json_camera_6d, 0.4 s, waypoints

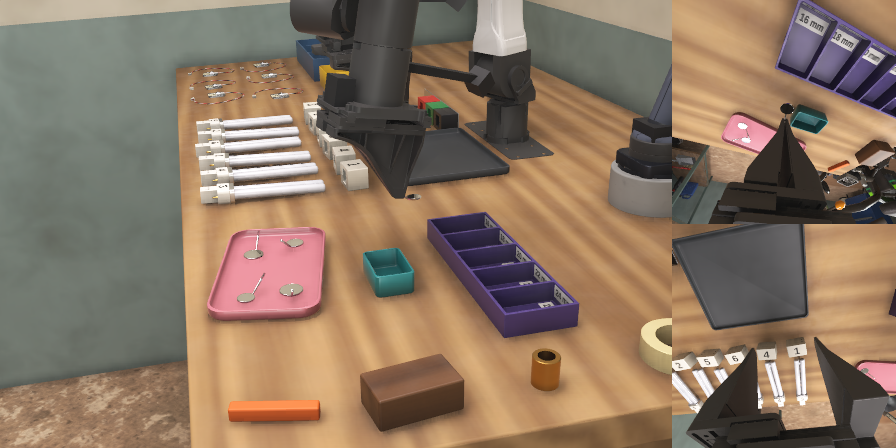R 77 -174 1014, 8 91 40, 25 37 -89, 75. L 67 -39 800, -13 94 33, 37 35 -86, 1. Camera 368, -5 -91 -40
{"right": {"position": [0.077, -0.174, 1.014], "rotation": [0.965, -0.173, 0.199, 0.251, 0.373, -0.894], "gripper": 0.075}, "left": {"position": [0.067, -0.039, 0.800], "rotation": [0.919, -0.012, 0.395, 0.374, 0.353, -0.858], "gripper": 0.001}}

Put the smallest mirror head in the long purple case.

{"right": {"position": [0.077, -0.174, 1.014], "rotation": [0.965, -0.172, 0.198, 0.250, 0.374, -0.893], "gripper": 0.075}, "left": {"position": [0.128, -0.037, 0.821], "rotation": [0.970, 0.054, 0.236, 0.200, 0.376, -0.905], "gripper": 0.000}}
